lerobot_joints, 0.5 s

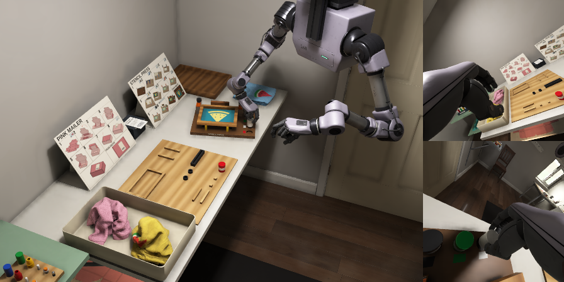R joints -40 39 101 73 -71 -116, 85 -375 72, 0 0 -100, -30 95 0, 29, tips 15 24 124, 22 68 125, 5 68 125, -12 43 56, -28 40 51. L joints -9 30 136 64 -57 -25, 434 181 411, 35 -41 -84, -54 65 -54, 40, tips 15 -19 124, 23 -74 126, 5 -74 125, -11 -40 66, -27 -38 59. Torso joints 763. Base. Camera 1531 1179 1450, -49 -65 -59, -80 60 1
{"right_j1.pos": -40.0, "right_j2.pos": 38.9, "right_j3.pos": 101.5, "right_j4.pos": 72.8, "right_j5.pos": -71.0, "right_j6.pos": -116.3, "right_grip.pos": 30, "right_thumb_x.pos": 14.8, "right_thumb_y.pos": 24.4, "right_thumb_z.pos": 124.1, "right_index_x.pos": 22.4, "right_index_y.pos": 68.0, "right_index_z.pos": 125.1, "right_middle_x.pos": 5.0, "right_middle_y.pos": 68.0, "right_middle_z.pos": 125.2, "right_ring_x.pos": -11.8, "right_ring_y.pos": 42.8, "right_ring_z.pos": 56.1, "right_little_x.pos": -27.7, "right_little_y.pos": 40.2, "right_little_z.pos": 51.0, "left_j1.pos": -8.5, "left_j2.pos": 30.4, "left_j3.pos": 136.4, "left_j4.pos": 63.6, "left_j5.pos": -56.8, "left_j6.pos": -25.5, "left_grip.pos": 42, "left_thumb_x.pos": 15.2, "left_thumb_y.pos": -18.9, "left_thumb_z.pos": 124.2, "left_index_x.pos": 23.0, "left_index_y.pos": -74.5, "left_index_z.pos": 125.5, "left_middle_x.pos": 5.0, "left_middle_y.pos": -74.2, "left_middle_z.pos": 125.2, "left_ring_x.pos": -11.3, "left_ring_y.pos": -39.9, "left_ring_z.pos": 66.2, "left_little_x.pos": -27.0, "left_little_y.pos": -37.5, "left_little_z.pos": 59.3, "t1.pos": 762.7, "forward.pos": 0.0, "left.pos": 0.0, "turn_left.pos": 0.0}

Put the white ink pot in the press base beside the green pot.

{"right_j1.pos": -38.6, "right_j2.pos": 37.2, "right_j3.pos": 99.6, "right_j4.pos": 71.2, "right_j5.pos": -72.1, "right_j6.pos": -117.0, "right_grip.pos": 15, "right_thumb_x.pos": 16.9, "right_thumb_y.pos": 44.3, "right_thumb_z.pos": 118.6, "right_index_x.pos": 21.4, "right_index_y.pos": 57.8, "right_index_z.pos": 122.5, "right_middle_x.pos": 5.0, "right_middle_y.pos": 58.2, "right_middle_z.pos": 122.1, "right_ring_x.pos": -11.7, "right_ring_y.pos": 42.9, "right_ring_z.pos": 56.1, "right_little_x.pos": -27.5, "right_little_y.pos": 40.2, "right_little_z.pos": 50.9, "left_j1.pos": -8.5, "left_j2.pos": 30.4, "left_j3.pos": 136.4, "left_j4.pos": 63.6, "left_j5.pos": -56.8, "left_j6.pos": -25.4, "left_grip.pos": 42, "left_thumb_x.pos": 15.2, "left_thumb_y.pos": -19.7, "left_thumb_z.pos": 124.5, "left_index_x.pos": 23.4, "left_index_y.pos": -73.8, "left_index_z.pos": 125.6, "left_middle_x.pos": 5.0, "left_middle_y.pos": -74.0, "left_middle_z.pos": 125.2, "left_ring_x.pos": -11.5, "left_ring_y.pos": -40.2, "left_ring_z.pos": 66.0, "left_little_x.pos": -27.3, "left_little_y.pos": -37.7, "left_little_z.pos": 59.0, "t1.pos": 762.7, "forward.pos": 0.0, "left.pos": 0.0, "turn_left.pos": 0.0}
